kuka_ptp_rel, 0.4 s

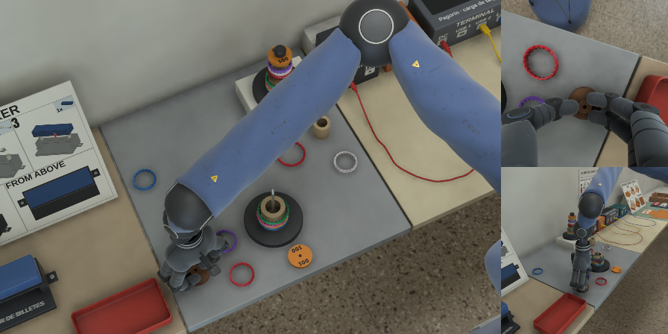R joints 111 -5 -112 97 -63 17 103, 637 249 15, 0 1 -100, 0 100 1, 12, tips 0 -20 159, 15 12 160, -15 17 160. Torso joints 599. Base. Camera 46 493 1584, 40 -27 -88, -61 -79 -3

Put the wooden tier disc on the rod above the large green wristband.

PTP_REL {A1 0.52, A2 0.19, A3 0.47, A4 0.14, A5 -0.36, A6 0.51, A7 0.00}
GRIP(0.0)
SET_thumb({thumb_x 0.0, thumb_y 3.9, thumb_z -1.7})
SET_index({index_x 0.0, index_y -2.9, index_z -1.2})
SET_middle({middle_x 0.0, middle_y -3.2, middle_z -0.9})
